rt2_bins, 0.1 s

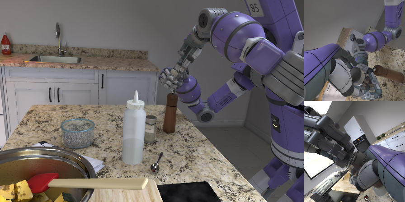R 473 9 1151, -16 95 -25, 92 24 31, 0, tips 16 40 120, 20 52 122, 4 45 120, -12 49 118. L 457 -19 1214, 39 -25 -89, 26 95 -16, 56, tips 15 -11 124, 23 -82 125, 7 -82 126, -10 -40 66. Camera 697 848 1353, -15 -94 -30, -99 13 8

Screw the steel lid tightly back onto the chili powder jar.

0 128 128 128 128 128 128 255 128 128 128 128 128 128 128 128 128 128 128 128 128 128 129 115 138 159 105 128 128 128 128 128 128 128 128 128 128 128 128
